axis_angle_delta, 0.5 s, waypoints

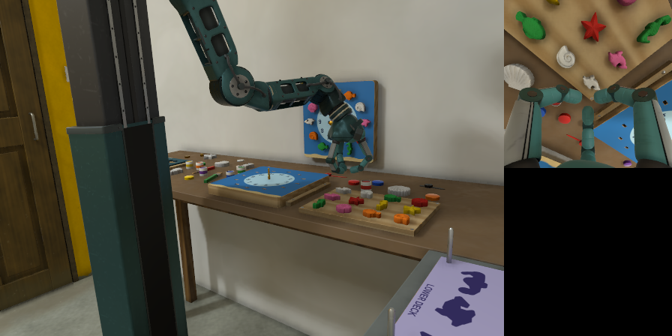R 397 279 69, 0 0 -100, -100 7 0, 21, tips 0 -19 136, 16 9 136, -16 9 137. Base. Camera 524 -734 325, -36 90 -22, 93 36 -6

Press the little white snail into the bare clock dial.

position: 5.4 -2.5 -2.1; rotation: 0.04 -0.33 0.94 1.1; gripper: 3.8; thumb: 0.0 -0.8 0.0; index: 0.7 0.4 0.0; middle: -0.8 0.4 0.0
base: 0.0 0.0 0.0
